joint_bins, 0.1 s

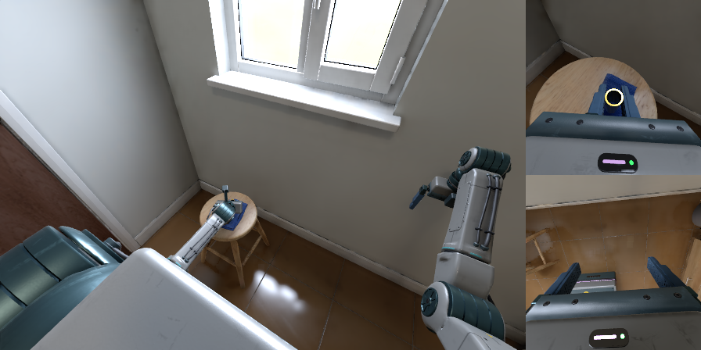R joints 48 0 67 0 -116 0, 725 -239 784, 0 0 -100, 0 -100 0, 110. L joints 0 20 84 -10 -41 41, 587 473 536, 68 35 -65, 46 -89 0, 23. Torso joints 615. Camera 125 42 1329, 62 35 -70, 50 -87 0

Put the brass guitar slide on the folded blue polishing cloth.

128 128 128 128 128 128 255 129 126 122 125 133 129 1 128
